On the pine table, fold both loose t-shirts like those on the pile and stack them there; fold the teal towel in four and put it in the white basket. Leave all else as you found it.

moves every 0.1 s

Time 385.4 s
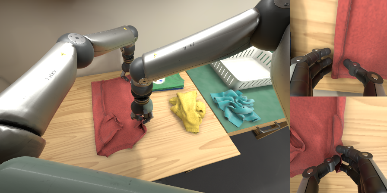C552 R494633322497600498595503531000t500494642i523503645m500512647r477505644e557520306 L476644399498600504405499469023t500519643i523476645m500478646r477478646e448550332 E510552

L496502496t500495499i500507500m500505499r500505499
L496502496
L496502497t500495499i500506500m500505500r500505500
L496502497t500495499i500506500m500504500r500504500
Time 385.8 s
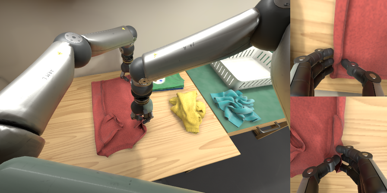C552 R494633322497600498595503531000t500494642i523503645m500512647r477505644e557520306 L475644399498600504405499469014t500514642i523481645m500483645r477483645e446550332 E510552

L496502497
L496502496t500496499i500505500m500504499r500504499
L496503497i500504500
L496503497t500497500i500504500m500503500r500503500
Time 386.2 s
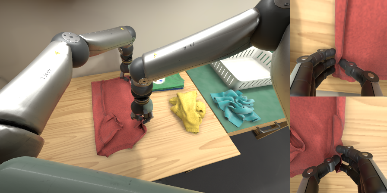C552 R494633322497600499595503531000t500494642i523503645m500512647r477505644e557520306 L474644399498600504405499469006t500510641i523485644m500487645r477486645e445550332 E510552

L496502497m500503500r500502500
L496502497t500497500i500503500r500502500
L496503497i500503501m500503500r500503500
Lt500497500
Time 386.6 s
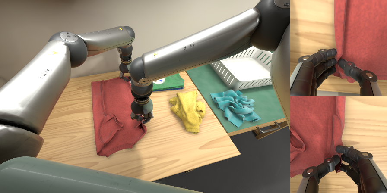C552 R494633322497600498595503531000t500494642i523503645m500512647r477505644e557520306 L473644398498600504405499469002t500508641i523487644m500488645r477488645e443550332 E510552

Li500503501m500503500r500503500
L498503497t500497499i500503500m500503499
Lt500497499i500504500m500504499r500503500
hold
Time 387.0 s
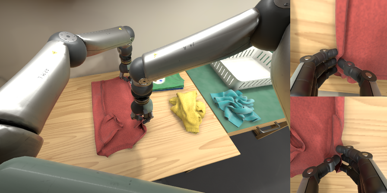C552 R494633322497600499595503531000t500494642i523503645m500512647r477505644e557520306 L473644398498600504405499469000t500507641i523490644m500489645r477491645e443550332 E510552

Lt500497499
Lt500496499i500502500m500505499
hold
Li500502500r500502499
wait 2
Lt500496499m500506499
Li500501500
L499502498
L499497498501500500500t500495498r500502500
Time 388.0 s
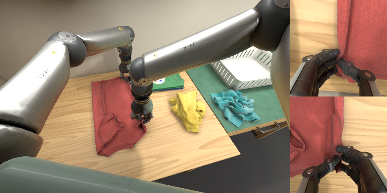C552 R494633322497600499595503531000t500494642i523503645m500512647r477505644e557520306 L473644398497600504405499469000t500506642i523493644m500489646r477493645e442549332 E510552

L498492498501500499500i500502500m500507498
L497489497501500497500
L496487496501500497500
L494487496501500497500t500494498
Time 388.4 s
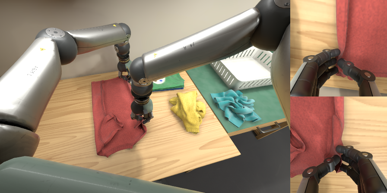C553 R495633321497600498595503531000t500494642i523503645m500512647r477505644e557520305 L471640397501600506405502469000t500506642i523495645m500489646r477494645e436546331 E510552

R500498499 L492489495502500496500r500502500
R498496498 L490490495502500496500i500501500m500508498
R494492497501500499500 L487490494501500496500
R488491495 L485491494501500496500r500502499
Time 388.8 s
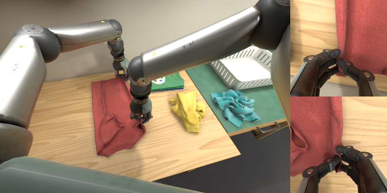C553 R493631321498600499595503531000t500494642i523503645m500512647r477505644e556518305 L467636396506599508405509469000t500506643i523495645m500489647r477495645e424544330 E510552

R482492493501500498500 L484493493501500496500t500493497i500502500m500509497r500502499
R480495492 L484496492501500495500
R480497492 L484498493501500495500r500502499
R481500492501500499500t500507497 L485501494501500496500
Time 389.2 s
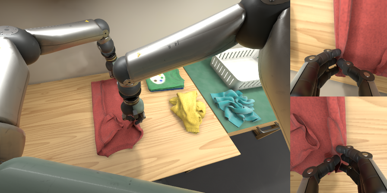C552 R486629319500600500595501531000t500494642i523503645m500512647r477505644e548518304 L461634394513599510406515469000t500506643i523496645m500489647r477495645e411544326 E510552

R483503492 L487503494502500496500
R484506494500500499500 L488504494502500496500
R486508494500500499500 L489505495501500496500
R489510495501500499500 L491507496501500496500
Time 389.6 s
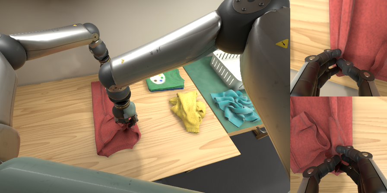C552 R478631316502600500595499531000t500495643i523503645m500512648r477505644e540521304 L454636392519597512407522470000t500506643i523497645m500489647r477495645e403546323 E510552

R492511496 L493508496501500496500
R494510497 L495508497502500496500
R495510497e492514502 L496508497502500497500
R497511498501500499500e493517503 L498508497501500497500
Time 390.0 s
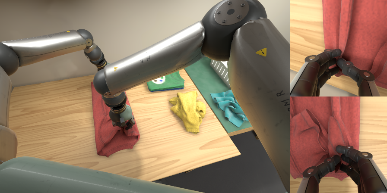C552 R474636315502600501595498531000t500495643i523503645m500512648r477505644e536525304 L452640391525596514409528470000t500506643i523497645m500489647r477495645e397549320 E510552

R499510498e495516503 L499508498501500497500
R500506498
hold
L501499499
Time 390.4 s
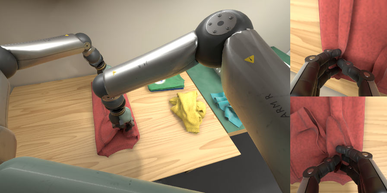C552 R474639315503600501595496531000t500495643i523503645m500512648r477505644e535529305 L451642391527595515409530470000t500506643i523497645m500488647r477496645e396550319 E510552

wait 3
L501500500
hold
hold
L501499499
hold
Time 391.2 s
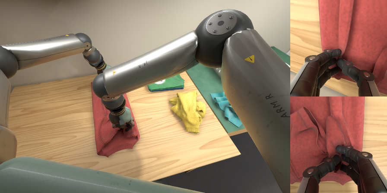C552 R474639315503600501595496531000t500495643i523503645m500512648r477505644e535529305 L451642391527595515409530470000t500506643i523497645m500488647r477496645e396551319 E510552

R499499499499500501500 L500498498500500499500
R496499498499500503500 L498496497501500497500
R494499497499500503500 L496496497501500495500
R494499496499500503500 L494497496501500495500
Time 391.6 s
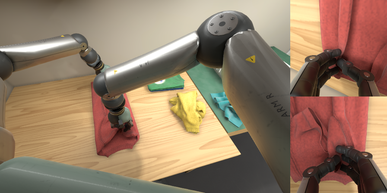C552 R472639314500600500595500531000t500495643i523503645m500512648r477505644e536529306 L450641390532593516411535471000t500506643i523497645m500488647r477496645e393551317 E510552

R495499496499500503500t500505498i500501500m500491497r500500501 L495498497501500497500t500495498i500499500m500508497r500501500
Rt500501500i500503501m500493498r500502501 L497497498501500499500t500499500i500497501m500506498r500499501
R500498499499500502500t500493502i500508502m500499499r500507502 Lt500507502i500492502m500500499r500493502
R500497499499500503500t500491502i500509502m500501499r500508501 L499497499t500509502i500492502m500499499r500493501
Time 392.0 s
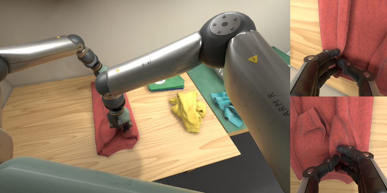C552 R470639314496600498595504531002t500492644i523507646m500512647r477508646e537530306 L449641390534593517412537471002t500508644i523492646m500489647r477492646e390551315 E510552

R499497498t500491502i500507501m500500499r500506501 L498497498r500494501
R498498498t500491501i500507500m500504499r500506500 Lt500509501i500493500m500496500r500493500
R496498497500500501500t500491500i500508500m500507500r500507500 L496498497t500509500i500492500m500493500r500492500
R493499496499500503500 L493498496e497498499
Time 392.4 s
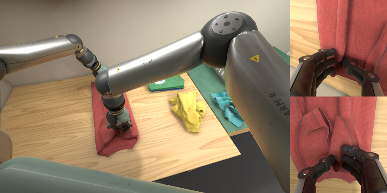C552 R469638313495600498595506531014t500483645i523515646m500515646r477515646e538530306 L447640390534593517412537471014t500517645i523486646m500485646r477485646e389551314 E510552

R491499495498500504500t500496500 L490499495t500504500e496496496
R489498495498500505500 L488499495
R488498495499500505500 L488498495500500501500
R488498495499501506500 L488498494499500503500
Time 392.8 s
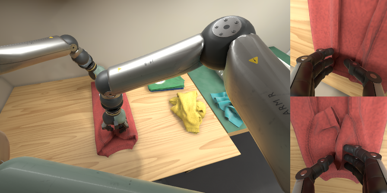C552 R464638312488599496594513531022t500480645i523519646m500519647r477519646e539532307 L442640388533593516412537471022t500520645i523481647m500481646r477481646e386550312 E510552

R489496495498500506500 L489496495498500504500
R491493496498500505500t500499500r500501500 L490493495498500504500i500499500
R492487496499500504500t500498500i500502500m500502500r500502500 L492486496499500505500t500502500i500498500m500498500r500498500
R495481496499500503500t500499500i500501500m500501500r500501500 L493478496499500506500t500501500i500499500m500499500r500499500
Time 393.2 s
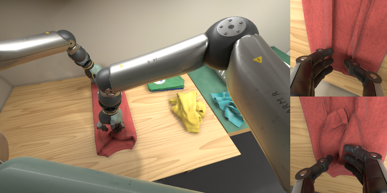C553 R459635310481598493593520530023t500479645i523520646m500519647r477519646e541532307 L437637386527595514409530470022t500521645i523481647m500481646r477481646e386547311 E510552

R501474499500500501500t500496500i500503500m500504500r500504500 L497469497497500508500t500504500i500496500m500496500r500496500
R507467501501500498500t500495500i500505500m500505500r500505500 L501462499496500510500t500505500i500495500m500495500r500495500
R508471502 L503468500497500508500t500505500
R505487500500500499500i500503500 L502485499
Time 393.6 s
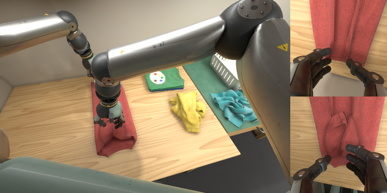C552 R461622311481598494593520530032t500475645i523524647m500524647r477524646e543524306 L436623386515598511407518469032t500525645i523476647m500476646r477476646e390540315 E510552

R501497499500500499500
hold
hold
hold
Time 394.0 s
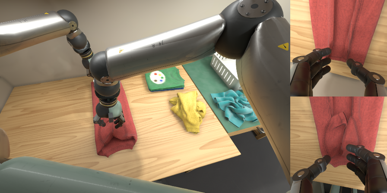C552 R461622311482598494593519530034t500474645i523525647m500525647r477525646e543524306 L436624386515598510407518469034t500527645i523475647m500475646r477475646e391539315 E510552

hold
R502500498 L502498498
hold
hold
R501499499
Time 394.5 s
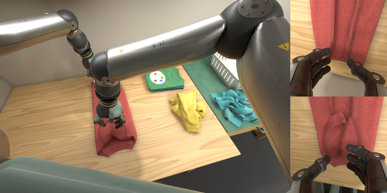C552 R461622310482598494593519530034t500474645i523525647m500525647r477525646e543524306 L436623386515598510407518469034t500527645i523475647m500475646r477475646e391539315 E510552

B500500504
B498499515
B497499531
L500498498 B496498545
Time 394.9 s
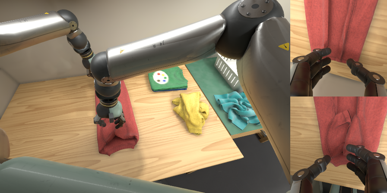C553 R461622310482598494593519530034t500474645i523525647m500525647r477525646e542524306 L436624386515598510406517469034t500527645i523475647m500475646r477475646e389539312 E510552

B494498556
B493498565
B493497570
B493497572
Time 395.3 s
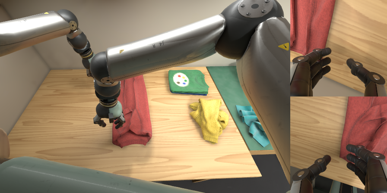C552 R461622310482598494593519530034t500474645i523525647m500525647r477525646e544524306 L437623386515598510407518469034t500527645i523475647m500475646r477475646e391539315 E510552

B493497569
B494497564
B495498554
B496499541
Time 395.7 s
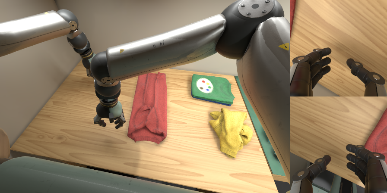C552 R461622310482598494593519530034t500474645i523525647m500525647r477525646e544524306 L437623386515598510407518469034t500527645i523475647m500475646r477475646e391539315 E510552

B497499529
B499499514
hold
hold
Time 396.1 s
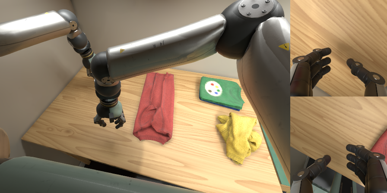C552 R461622311482598494593519530034t500474645i523525647m500525647r477525646e544524306 L437623386515598510407518469034t500527645i523475647m500475646r477475646e391539315 E510552

hold
hold
R508498504500505500500t500499500 L505498498500505500500i500499500m500499500
R516498510499509499500i500501500m500501500r500501500 L512498497501510501500t500501500r500499500
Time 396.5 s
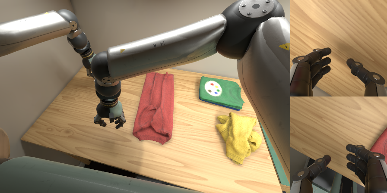C552 R463622311482598494594519528034t500474645i523525647m500525647r477525646e545524306 L438623386516598510406518472034t500527645i523475647m500475647r477475646e392539315 E510552

R520498512499511499500 L515497498501512501500
R520498512499512499500t500499500 L514497498501512501500
R520498512499512499500 L513497497501513501500
R520498512499511499500t500499500r500501500 L514497497501513501500t500501500i500499500m500499500r500499500
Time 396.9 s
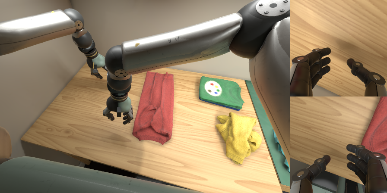C552 R470622316483598495598518512035t500473645i523526647m500526647r477526646e552524307 L442623385516598508402516488035t500527645i523474647m500474647r477474646e394538317 E510552

R521497513500512499500 L514497497500513501500
R523497514500513499500t500499500i500501500m500501500 L514497497500513501500m500499500r500499500e513493507
R524498514499513499500 L515497497501514501500e514491507
R524498514499513499500t500499500r500501500 L516497497501515501500t500501500i500499500m500499500r500499500
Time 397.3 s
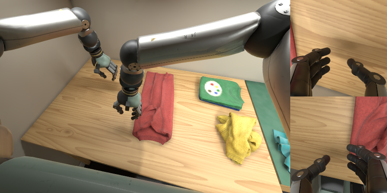C552 R479621323483599497598516494037t500472645i523526647m500526647r477526646e560525307 L448622384516599506401515508037t500528645i523474647m500474647r477474647e399535319 E510552

R524497515499513499500i500501500 L516497497501515501500
R525497516499514499500t500499500i500501500m500501500r500501500 L516497497501515501500t500501500i500499500m500499500r500499500
R525497516499515499500 L517497497501515501500
R526497517499515499500t500499500i500501500m500501500r500501500 L518497497501516501500t500501500i500499500m500499500r500499500
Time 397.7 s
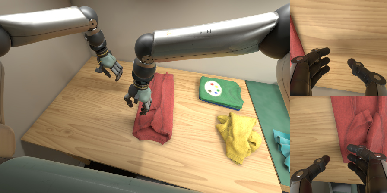C552 R491620331484599499594515470038t500471645i523527647m500527647r477527646e568525307 L456621383515599504407513533038t500529645i523473647m500473647r477473647e403534321 E510552

R527497517499516499500 L519497497501517501500
R527497517499516499500t500499500i500501500m500501500r500501500 L519497497501517502500t500501500i500499500m500499500r500499500
R526497517499516499500t500499500i500501500r500501500 L519497496501517502500t500501500i500499500m500499500r500499500
R525498517498516499500t500498500i500501500m500502500r500501500 L519497496501518501500t500502500i500499500m500499500r500499500
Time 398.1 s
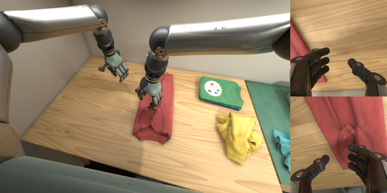C553 R502619339486599501584513448040t500470645i523528647m500528647r477528646e576526305 L464620382513599501418510557040t500530645i523472647m500472647r477472647e410532324 E510552

R525498517498517498500i500501500r500501500 L519497496501518501500i500499500m500499500r500499500
R524498516499516498500i500501500r500501500 L519497497501517501500i500499500m500499500r500499500
R522498515499516499500i500501500r500501500 L520498496501518501500i500499500m500499500r500499500
R522498514499517499500 L520498496501518502500e523493505
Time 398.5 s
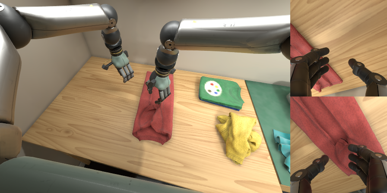C553 R513619347488599501569509428043t500469645i523529647m500529647r477529646e580527305 L472620381512599499437508577042t500531645i523471647m500471647r477471647e417530326 E510552

R521499514499517498500 L521499496501518502500
R519499514499517498500 L521499495501517501500
R518501514499517499500 L522500494501516501500
R517502513499517499500 L522501492501515501500
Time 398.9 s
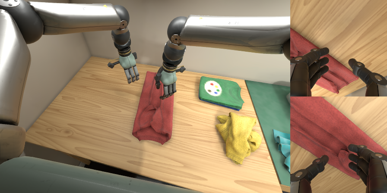C553 R521619353490600502548506412043t500469645i523529647m500529647r477529646e582528304 L481620379509600498459506591043t500531645i523471647m500471647r477471647e426528328 E510552

R517503513499517499500 L524503491502515501500
R517504513499516499500 L524504490502514501500
R516506512499516499500 L523504490501514501500
R514507511499516499500e495502502 L521505490501514500500
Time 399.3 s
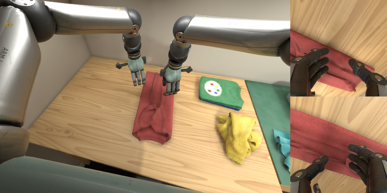C552 R528621359492600502525504403043t500469645i523529647m500529647r477529646e583531305 L491622375507600498480503598043t500531645i523471647m500471647r477471647e433528329 E510552

R513507510499515499500e493499502 L519507491501513500500
R510507509499514499500e494502502 L516507492501513501500
R508509507499514499500e494507503 L514508493501513501500
R507510506499514500500 L512509493501512501500
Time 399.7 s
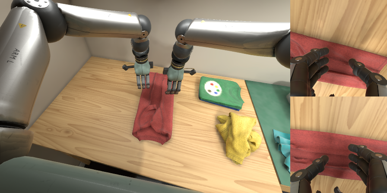C552 R533624363494600501505502400043t500469645i523529647m500529647r477529646e581531306 L498625373506600498498502600043t500531645i523471647m500471647r477471647e439528329 E510552

R505510504500513500500 L508509495501512500500
R503511502500512499500 L505510496501511500500
R501515500500509499500 L503514497501508500500
R500519499500505500500 L501519498501504500500
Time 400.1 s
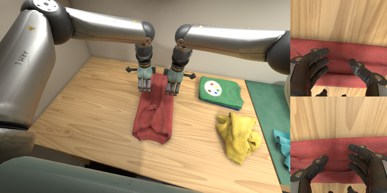C552 R535631365495600501485501401043t500469645i523529647m500529647r477529646e580536307 L501631371505600499516500599043t500531645i523471647m500471647r477471647e442530330 E510552

R500526499 L500526499
R500528499 L500529499
R500520498 L500519499
hold
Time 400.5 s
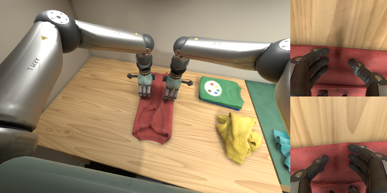C553 R535641365494600501483500401043t500469645i523529647m500529647r477529646e579542307 L502641371505600499517500599043t500531645i523471647m500471647r477471647e443537331 E510552

hold
Li500499500
hold
hold
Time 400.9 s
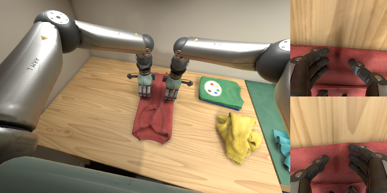C552 R535641365494600501483501401043t500469645i523529647m500529647r477529646e579543308 L502641371505600499517500599043t500531645i523471647m500471647r477471647e443537331 E510552

L499500500
R499499500 L497500499i500499500
R498499500 L498500499
hold
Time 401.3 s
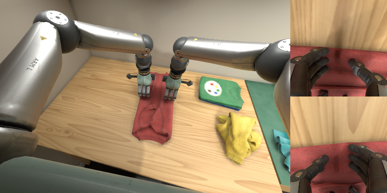C553 R534641365494600501483500401043t500469645i523529647m500529647r477529646e579543308 L501641371505600499517500599043t500531645i523470647m500471647r477471647e442537331 E510552

Li500499500
hold
R501500498
R502501498500500499500 L500501499
R502502498 L501502499500501500500
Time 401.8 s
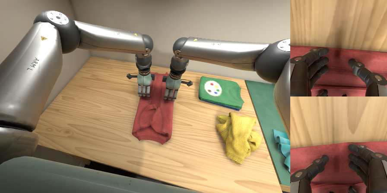C552 R535642365495600501483500401043t500469645i523529647m500529647r477529646e579543308 L501642371505600499517500599043t500531645i523470647m500471647r477471647e443537331 E510552

R501502498
R501502498 L501500499
hold
R500501498i500501500 L500500498
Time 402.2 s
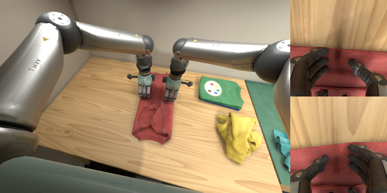C552 R535642365495600501483500401043t500469645i523529647m500529647r477529646e579543308 L501642371505600499518500598043t500531645i523470647m500471647r477471647e443537331 E510552

R500502496 L500500496
R499501493m500501500 L499500493t500501500
R499501489 L498500490m500499500
R498501486m500502500r500501500 L498500488
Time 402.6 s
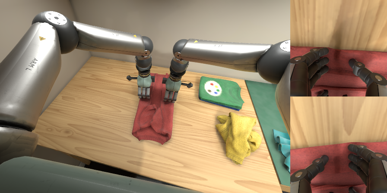C553 R535643362495600501483501401042t500469645i523529646m500528646r477529646e580543307 L501643368505600499517500598043t500532645i523470646m500471646r477471647e441537331 E510552

R498501484i500502501 L498500485
R498501483499500500500i500503501m500503500 L497500483
R497501481 L497500483
R497501480 L497500482
